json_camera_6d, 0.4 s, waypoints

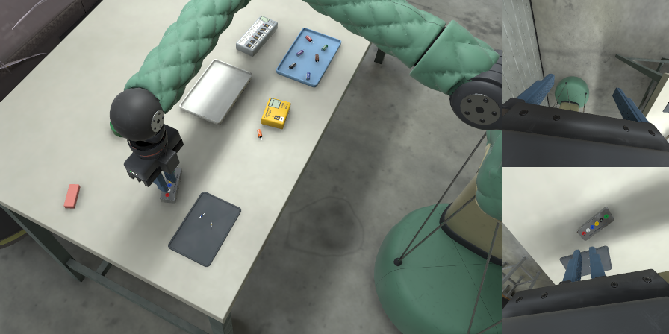R -171 29 955, 9 56 82, 52 -73 44, 16. L 275 357 587, 0 52 86, -80 -51 31, 110. Camera 922, 0 -52 -86
{"right": {"position": [-0.171, 0.029, 0.955], "rotation": [-0.850, -0.390, 0.354, 0.519, -0.731, 0.443], "gripper": 0.016}, "left": {"position": [0.275, 0.357, 0.587], "rotation": [-0.594, 0.689, -0.416, -0.805, -0.508, 0.307], "gripper": 0.110}}

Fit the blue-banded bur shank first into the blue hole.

{"right": {"position": [-0.152, 0.033, 0.948], "rotation": [-0.539, -0.796, 0.276, 0.836, -0.466, 0.288], "gripper": 0.016}, "left": {"position": [0.275, 0.356, 0.588], "rotation": [-0.594, 0.688, -0.417, -0.804, -0.509, 0.306], "gripper": 0.110}}
